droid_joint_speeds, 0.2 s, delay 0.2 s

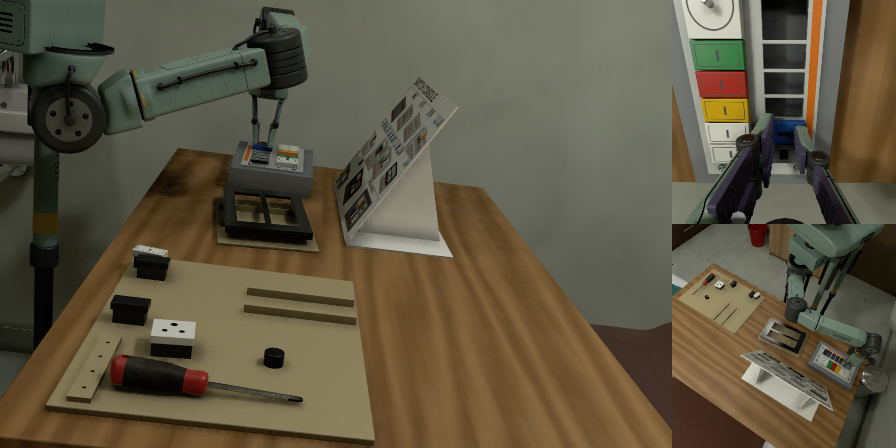R joints -36 108 -90 79 -72 93 8, 359 568 78, 0 1 -100, -96 -29 0, 20. Torso joints 583. Base. Camera 939 -1144 454, -21 93 -29, 95 26 14

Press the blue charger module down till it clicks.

[0.25, 0.17, 0.19, 0.18, 0.15, 0.13, 0.00, 0.52, 0.001, 0.000, 0.000, 0.00]
